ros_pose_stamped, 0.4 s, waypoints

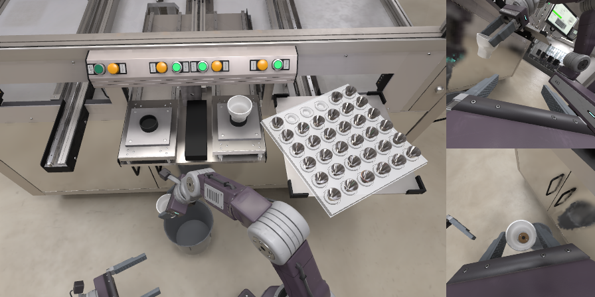R 548 -139 746, 44 25 -87, 50 -87 0, 72. L 438 38 704, -30 -94 -14, -93 26 25, 110. Camera 177 -8 1632, 37 -39 -84, -73 -68 0
right_pose: {position: {x: 0.5477, y: -0.1394, z: 0.7455}, orientation: {x: -0.933, y: -0.249, z: -0.251, w: 0.065}}
right_gripper: {position: 0.0723}
left_pose: {position: {x: 0.4381, y: 0.0381, z: 0.7041}, orientation: {x: 0.519, y: -0.547, z: 0.316, w: 0.576}}
left_gripper: {position: 0.1100}

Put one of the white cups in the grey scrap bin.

right_pose: {position: {x: 0.5653, y: -0.1553, z: 0.6091}, orientation: {x: -0.923, y: -0.307, z: -0.221, w: 0.072}}
right_gripper: {position: 0.0664}
left_pose: {position: {x: 0.4385, y: 0.0384, z: 0.7034}, orientation: {x: 0.519, y: -0.547, z: 0.316, w: 0.576}}
